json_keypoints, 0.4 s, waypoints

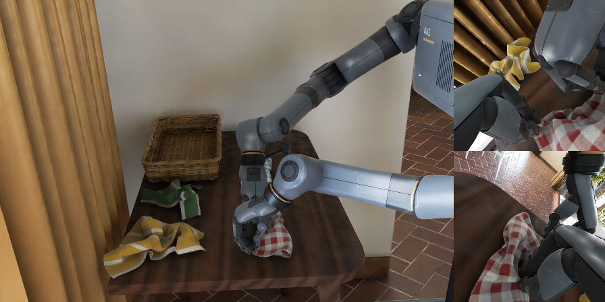R 561 76 27, 1 1 -100, 8 100 1, 0, tips 16 34 123, 23 46 123, 6 46 123, -13 47 121. L 589 180 32, 0 -1 -100, -98 22 0, 0, tips 16 -39 124, 24 -50 125, 6 -48 125, -13 -48 121. Base. Camera 646 1064 648, -1 -92 -40, -100 3 -4
{"right": {"points": [559.9, 75.2, 146.5, 560.2, 66.5, 26.4, 561.9, 86.4, 26.7], "thumb": [15.6, 33.7, 122.8], "index": [23.4, 46.0, 123.4], "middle": [5.6, 45.9, 123.4], "ring": [-12.6, 47.3, 121.2]}, "left": {"points": [588.9, 180.9, 152.0, 579.5, 182.4, 32.0, 599.0, 178.0, 32.1], "thumb": [16.0, -39.1, 124.0], "index": [23.8, -50.5, 124.9], "middle": [5.6, -48.2, 125.2], "ring": [-12.6, -47.8, 121.0]}, "base": [0.0, 0.0, 0.000]}

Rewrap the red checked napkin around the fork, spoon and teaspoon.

{"right": {"points": [517.8, 58.9, 207.1, 518.1, 49.1, 87.1, 519.8, 69.1, 87.1], "thumb": [18.8, 50.7, 117.4], "index": [22.3, 35.9, 119.0], "middle": [5.6, 42.0, 121.1], "ring": [-13.1, 47.8, 120.4]}, "left": {"points": [525.2, 187.9, 222.9, 515.8, 189.4, 102.9, 535.3, 185.0, 103.0], "thumb": [19.2, -61.2, 115.4], "index": [22.8, -37.1, 118.9], "middle": [5.6, -41.0, 121.4], "ring": [-12.2, -48.3, 121.2]}}
